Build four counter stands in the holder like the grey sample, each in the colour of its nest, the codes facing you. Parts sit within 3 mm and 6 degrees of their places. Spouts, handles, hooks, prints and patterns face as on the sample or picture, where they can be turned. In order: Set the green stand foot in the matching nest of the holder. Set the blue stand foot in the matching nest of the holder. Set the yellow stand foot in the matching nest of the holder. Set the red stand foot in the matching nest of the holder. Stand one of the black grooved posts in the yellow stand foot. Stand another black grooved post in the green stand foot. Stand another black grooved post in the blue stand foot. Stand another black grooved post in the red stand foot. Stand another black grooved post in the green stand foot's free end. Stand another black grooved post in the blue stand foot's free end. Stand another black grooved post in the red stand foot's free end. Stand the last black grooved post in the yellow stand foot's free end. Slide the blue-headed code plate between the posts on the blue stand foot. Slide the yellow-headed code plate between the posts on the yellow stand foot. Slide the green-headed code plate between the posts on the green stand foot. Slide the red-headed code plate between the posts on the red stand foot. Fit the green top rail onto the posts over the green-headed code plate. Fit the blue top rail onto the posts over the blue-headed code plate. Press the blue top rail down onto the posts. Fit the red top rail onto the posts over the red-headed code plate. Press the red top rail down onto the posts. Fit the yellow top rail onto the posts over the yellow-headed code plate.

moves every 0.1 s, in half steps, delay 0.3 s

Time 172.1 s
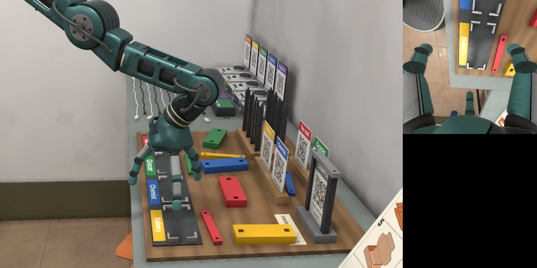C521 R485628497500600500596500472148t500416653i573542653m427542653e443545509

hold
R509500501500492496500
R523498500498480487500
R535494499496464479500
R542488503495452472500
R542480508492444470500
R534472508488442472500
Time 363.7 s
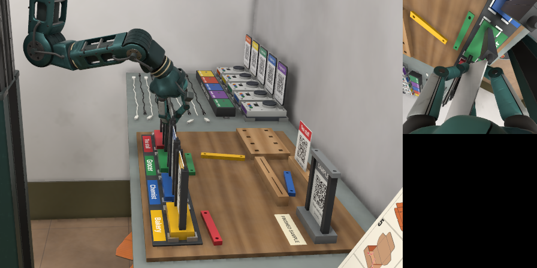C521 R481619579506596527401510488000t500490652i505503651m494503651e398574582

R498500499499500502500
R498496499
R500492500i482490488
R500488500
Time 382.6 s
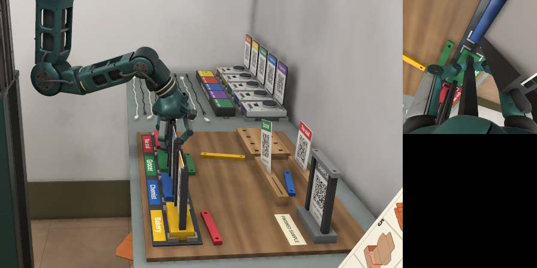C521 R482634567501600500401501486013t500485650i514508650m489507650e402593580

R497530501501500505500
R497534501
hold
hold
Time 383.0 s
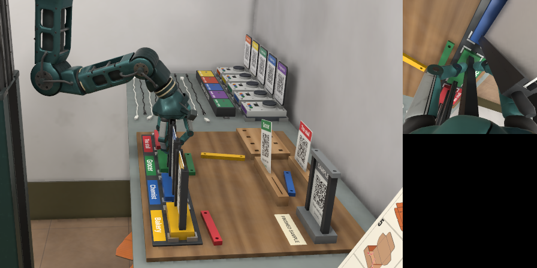C521 R482635567501600500401501486012t500486649i514508650m489507649e403593580

R497522501499498502500t500506497i488493494m511494494
R496512502498500499500t500502499i496498498m504498498
R496506502499500497500t500499500i500500501m499500500
R497502501499500497500i501500500
R497500501498500499500t500498500i501501500m499501500
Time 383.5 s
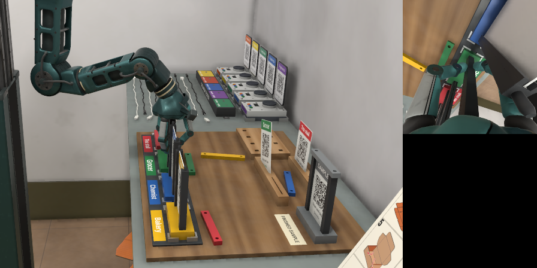C521 R482635567501600500401501486013t500486649i514508650m489507649e402593580

Rt500498500i502501500m498501500
Rt500493500i505503500m493504500
R500500500t500486502i512507501m485509502
R500498500t500486503i511507502
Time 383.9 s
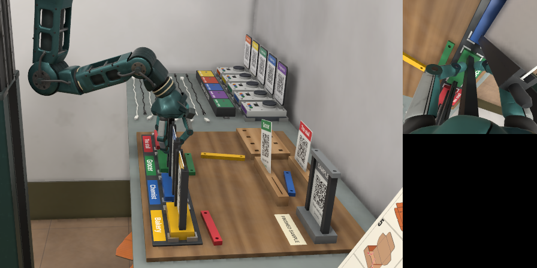C521 R482634567503600499401503486017t500484649i516509650m487508650e400592580

R500492500t500490502i509505502m490506502
R500474500t500495501
R500450500t500502501i499499501m501499501
R500422500500492500500i496498501m503498501
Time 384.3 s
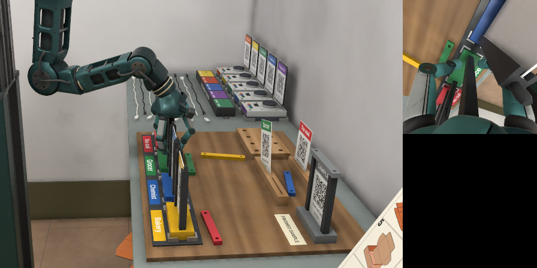C521 R482634567503600499401503486041t500471651i525515651m475514651e400592580

R503400499500484500500t500504500i496498500
R502396501501474503500t500501500i499499500m501499500
R499408506500468504500t500505499i494496498m506497498
R498438520500470504500t500502500i498499500m502499500
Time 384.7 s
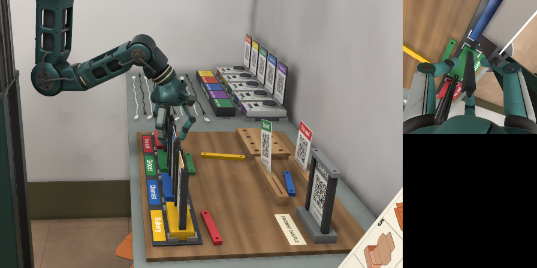C521 R482623567503600498401503484046t500469652i527516653m473516652e404593579

R497472537501474503500t500504499i494497498m505497498
R494512559502470504500t500508497i489494496m511494496
R490548573502464504500t500499501i501501501m499500501
R491574576501468503500i504502502
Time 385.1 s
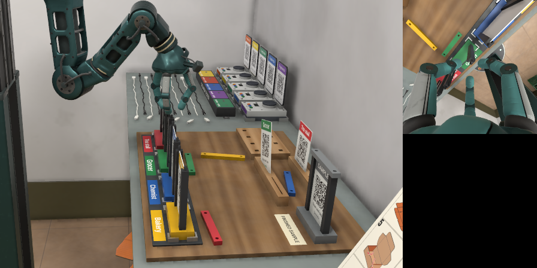C521 R482605569502600499407502464036t500473652i523513652m477513652e418593576

R491586571502476501500t500495502
R492588553502488501500
R493580535
R496562519501500498500
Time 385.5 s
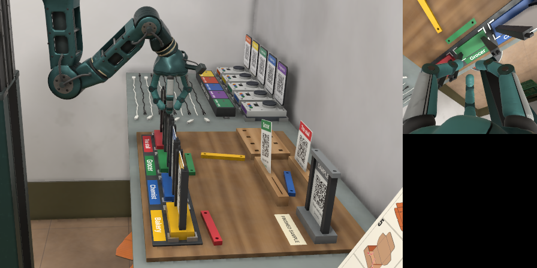C521 R480613584500600499418499443032t500475652i520512652m479512652e412593577

R498542508
R499522502
hold
hold
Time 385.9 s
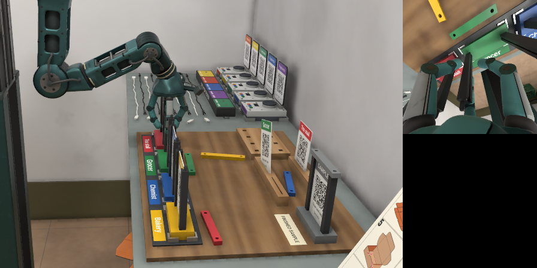C521 R479630592499600500421499439037t500473653i523513653m477513653e403593576

R502500501
Rt500503500i497498500m503498500
R500504500t500505500i496497500m505497500
R500506500501498498500t500505500i495497500
R500506500t500505500i495497500m505497500
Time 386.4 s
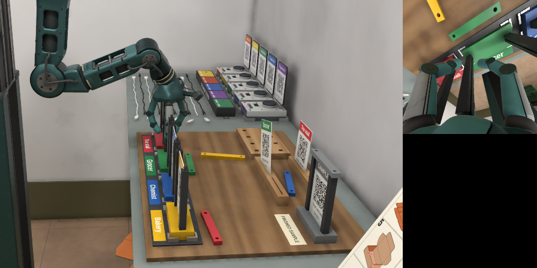C521 R479632593500600500421500439037t500473653i523513653m477513653e402593576

R498506499500500500500t500502499i498499499m503498499
Rt500507497i491495496m509495496
Rt500502500i497499499m503498499
Rt500505498i493496497m507496497
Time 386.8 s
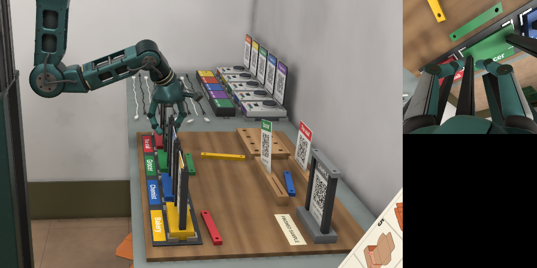C521 R479633593500600500422501438026t500478653i518510653m482511653e401593576

Rt500509497i490494495m512493494
Rt500514493i484491490m518490489
hold
Rt500508496i493496496m510494494
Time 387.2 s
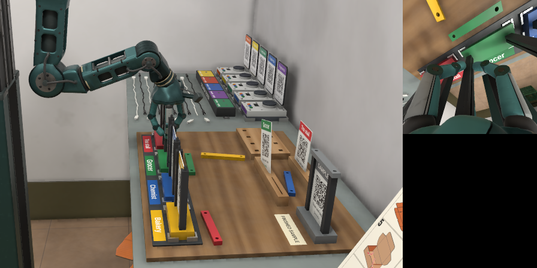C521 R479634593500600500421500438016t500482651i513507651m486508651e401592576

Ri494497497
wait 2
R503504499
R503510499
R500514500i493496496m511493493
R500518500499500502500t500510495i491495495m513491492
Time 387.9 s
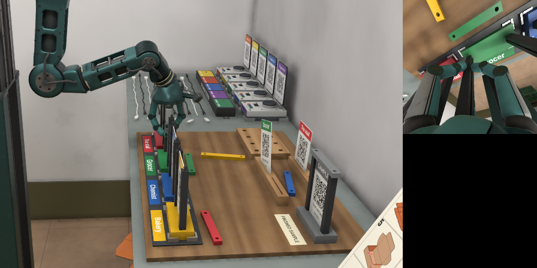C521 R479634593500600500421500438012t500484651i510506649m487507651e401592576

R500522500498500503500t500511494i489494493m515490491
R500526500i488493492m516491491
R498530499t500511495
R498534499499500506500
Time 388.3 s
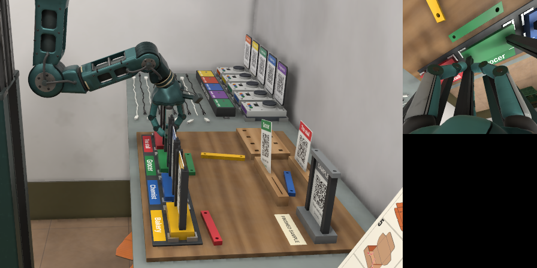C521 R479635593501600500421501438011t500484650i509505649m487507650e401592576

hold
R497534501497500505500
hold
hold
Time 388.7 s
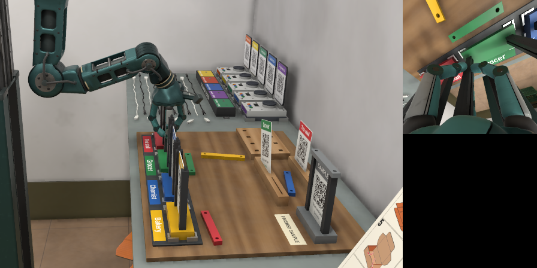C521 R479635593500600501421501438010t500485650i509505648m487507650e402592576

R497524498502500501500t500508496i491495495m512493494
R498512496505500499500t500503499i497498499m504498498
R499506495504500498500t500499500i501500500m499500500
R499502495504500498500t500499500
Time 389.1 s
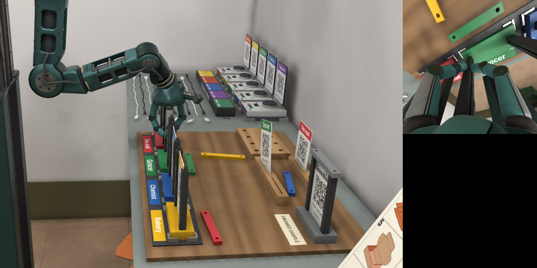C521 R479635593500600501421501438010t500485650i509505648m487507650e402593576

R499500497504500498500t500498500i501501500m499501500
Rt500498500i502501500m499501500
Rt500494500i507504501m495503500
R500500500t500487501i515508502m487508501
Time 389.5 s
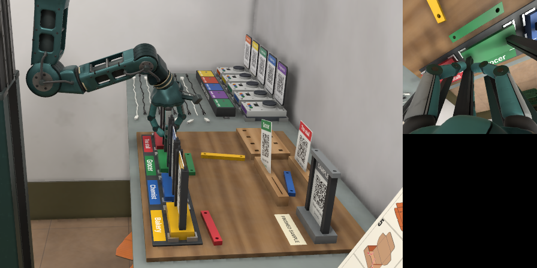C521 R479634592503600505421505438014t500483650i510506649m486508650e399592577

R500498500t500487502i516509503m485509502
R500492500t500490502i513507503m489506502
R500472500t500495501
R500448500
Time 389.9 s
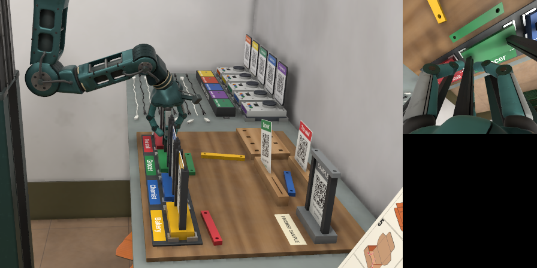C521 R479634592503600505421506439027t500476651i516509649m481511650e399592577

R503418499i502501500
R506394501t500499500
R513390501
R526402499497496501500t500503500i498499500m502499500
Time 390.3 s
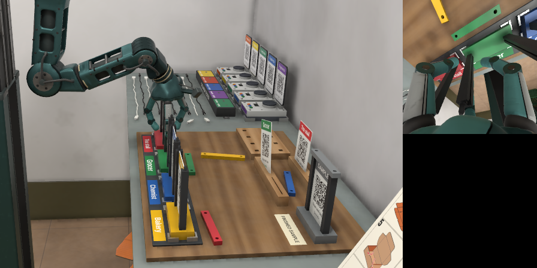C521 R479628592503600505421506439051t500466652i529517652m470517652e400592577

R552420493493490500500t500509500i493496500m507496500
R580440486488484500500t500506500i495497500m505497500
R603464478484474500500t500505498i494496498m507496498
R613480475480466498500t500502500i499499500m501499500
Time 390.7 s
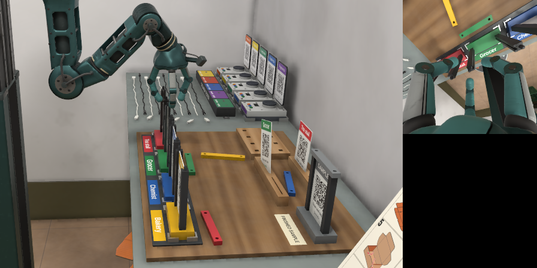C521 R482606592504600505422506438052t500466652i530517652m470517652e417593577

R618490475478464499500t500504500i497498500m503498500
R619496474476464498500t500502501i498499501m502499501
R619500474478466499500t500503501i497498501m503498501
R616502474479468500500t500503499i496498499m504498499
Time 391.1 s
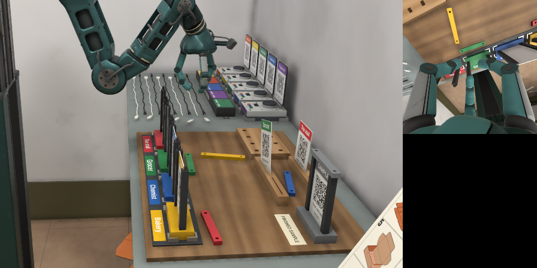C521 R502596587505600494435498424037t500474651i523513651m477513651e444588577

R611514476484476500500t500510496i488493495m512493495
R602532475491486499500t500501500i499499500m501500500
R584560479497494498500t500498501
R565586484
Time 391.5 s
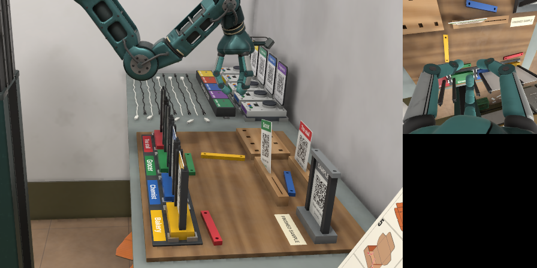C521 R528596581507597479456484411030t500477652i521512652m479512652e464577577

R537606491499500497500
R516612496
R503602499
R498584499
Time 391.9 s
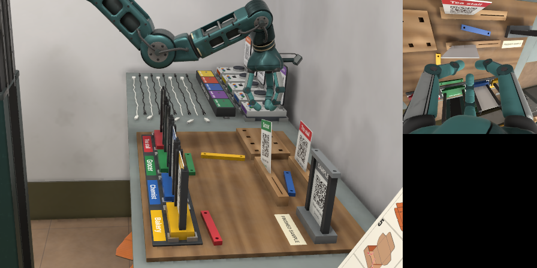C521 R547608576508597475463480410027t500478652i518511652m481511652e473569576

R497564501
R497542501
R499520502
R500506500
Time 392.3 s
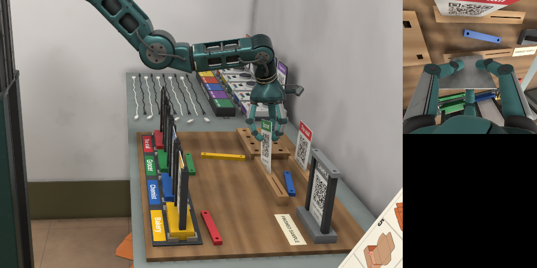C521 R549628576508596475462479410028t500478652i519511652m481511652e472570576

hold
hold
R498502499501500498500t500504500i496498500m504498500
R499502497
R499502497499500497500t500504500i496498500m504498500
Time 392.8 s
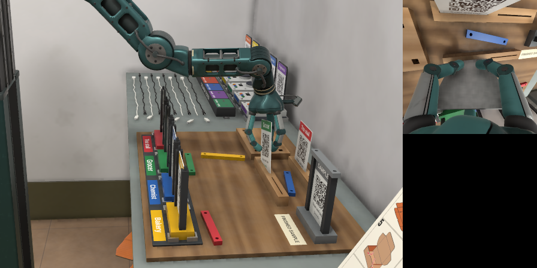C521 R549634576509596475462480410028t500478652i519511652m481511652e472571576

Rt500504500i496498500m504497500
Rt500504500i496498500m504498500
Rt500504500i496498500m504497500
Rt500504500i496497500m505497500
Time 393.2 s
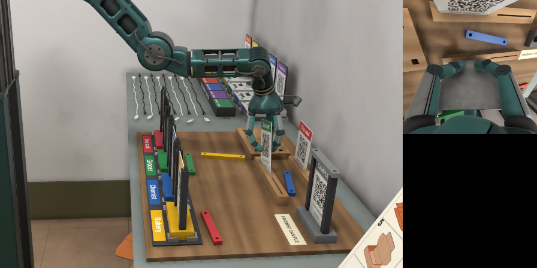C521 R549634575510596475462481410020t500482652i516509652m484509652e471572576

Rt500504500i496497500m505497500
Rt500504500i496497500m505497500
Rt500504501i495497500m505497500
Rt500501500i495497499m501500499
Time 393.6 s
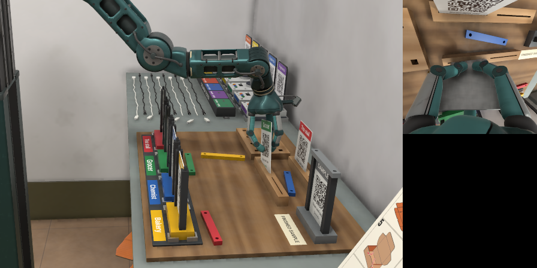C521 R549634575511596475462481410011t500486652i512507653m488507653e470572576

Rt500501499i497498498m503498498
Rt500507496i490494494m511493493
Rt500513493i484491488m519489488
Rt500516491i480488485m523487484
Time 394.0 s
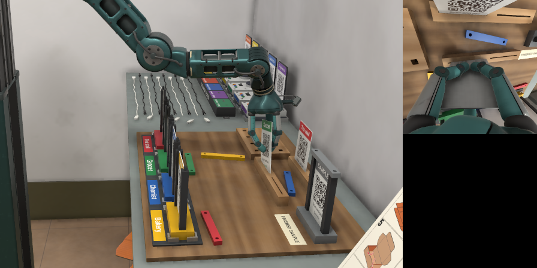C521 R549634575511596475462481410004t500489653i509505654m491505654e470572576

R500490500t500514492e500490500
R500474500i481489487e500474500
R500458500e500460500
R500448500e500456500
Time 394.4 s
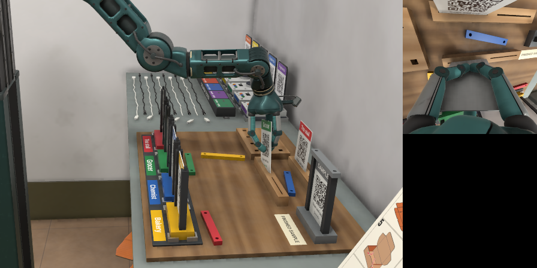C521 R549635575510596475462481410000t500492651i506504652m492505653e470572576

R500446500e500456500
R500452500e500458500
R500458500e500458500
R500468500e500458500
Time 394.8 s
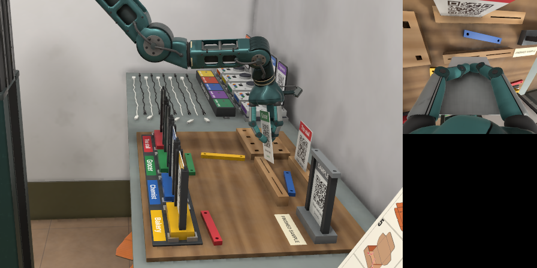C521 R549626575510596475462481410000t500492651i506503652m492505653e470564576

R500482500e501468498
hold
hold
R500500500
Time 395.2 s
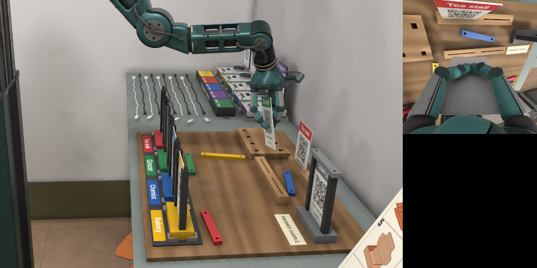C521 R549617575510596475462481410000t500492651i506503652m492505653e470555576

hold
hold
R483494502
R460488502502500501500
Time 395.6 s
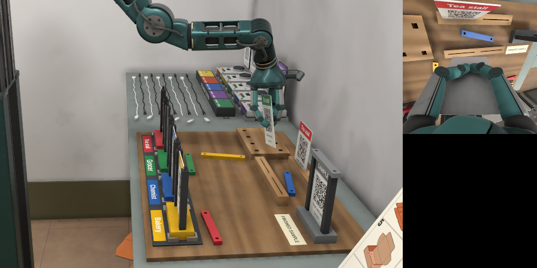C521 R549616575510596475462481410000t500492651i506503652m492505653e470553576

R435480504503500502500
R417472503506500501500
R403468504511500502500
R394466504514500504500
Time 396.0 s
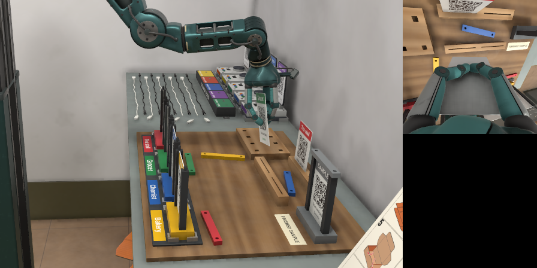C521 R543615576510597476462481409000t500492651i506503652m492505653e466557576

R389466505516500504500
R384464505519500504500
R381464506519500504500
R381464506518500505500
